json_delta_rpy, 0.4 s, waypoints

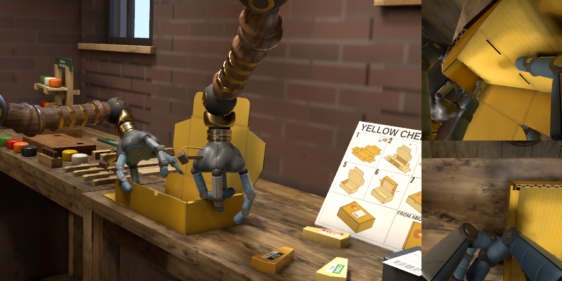R 607 -159 44, -6 -14 -99, 70 70 -14, 39, tips 0 18 154, -28 0 112, 1 77 178, -44 0 179. L 613 129 65, 2 -78 -63, -1 63 -78, 92, tips 0 64 177, 94 -2 180, 0 -47 179, -104 -4 178. Base. Camera -274 -1224 452, 61 77 -16, 79 -62 4

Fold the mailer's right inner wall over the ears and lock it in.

{"right": {"position": {"x": 0.2, "y": -6.5, "z": -2.2}, "rotation": {"roll": -4.0, "pitch": -0.6, "yaw": -0.6}, "grip": 0.12, "thumb": {"thumb_x": 1.0, "thumb_y": 6.6, "thumb_z": -7.1}, "index": {"index_x": 3.1, "index_y": 0.1, "index_z": 3.1}, "middle": {"middle_x": 0.1, "middle_y": -0.4, "middle_z": 0.0}, "ring": {"ring_x": -0.1, "ring_y": 0.0, "ring_z": 0.0}}, "left": {"position": {"x": -1.3, "y": -1.9, "z": -7.8}, "rotation": {"roll": -0.6, "pitch": 0.3, "yaw": -0.2}, "grip": 0.61, "thumb": {"thumb_x": 0.0, "thumb_y": 27.4, "thumb_z": 0.7}, "index": {"index_x": -2.8, "index_y": -0.9, "index_z": 0.9}, "middle": {"middle_x": 0.0, "middle_y": 0.4, "middle_z": -0.3}, "ring": {"ring_x": 3.3, "ring_y": -1.4, "ring_z": 1.3}}, "base": {"forward": 0.2, "left": 0.2, "turn_left": 0.0}}
